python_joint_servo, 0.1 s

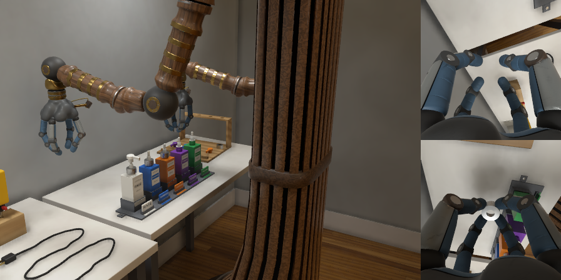R joints -19 -7 7 113 0 -101 -134, 496 -170 202, 8 -1 -100, -81 58 -7, 30, tips 0 -25 178, 25 0 178, 0 24 179, -24 0 178. L joints 31 13 -22 95 5 -107 17, 614 363 235, 0 -1 -100, -91 -43 0, 50, tips 0 35 178, 34 0 179, 0 -35 179, -35 0 179. Torso joints 643. Base. Camera -549 1271 698, 49 -82 -30, -86 -52 0
right.servo_j([-0.325, -0.118, 0.130, 1.966, -0.006, -1.770, -2.330])
right.gripper.move(0.030)
right.move_thumb(0.000, -0.025, 0.178)
right.move_index(0.025, 0.000, 0.178)
right.move_middle(0.000, 0.024, 0.179)
right.move_ring(-0.024, 0.000, 0.178)
left.servo_j([0.543, 0.235, -0.379, 1.658, 0.096, -1.873, 0.294])
left.gripper.move(0.050)
left.move_thumb(0.000, 0.035, 0.178)
left.move_index(0.034, 0.000, 0.179)
left.move_middle(0.000, -0.035, 0.179)
left.move_ring(-0.035, 0.000, 0.179)
torso.move(0.643)
base.move(0.000, 0.000, 0.000)

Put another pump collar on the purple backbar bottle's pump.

right.servo_j([-0.388, -0.153, 0.086, 2.045, 0.013, -1.829, -2.515])
right.gripper.move(0.015)
right.move_thumb(0.000, -0.015, 0.174)
right.move_index(0.011, 0.000, 0.171)
right.move_middle(-0.002, 0.009, 0.172)
right.move_ring(-0.011, -0.002, 0.172)
left.gripper.move(0.051)
left.move_index(0.035, 0.000, 0.178)
left.move_middle(0.000, -0.035, 0.178)
left.move_ring(-0.035, 0.000, 0.178)
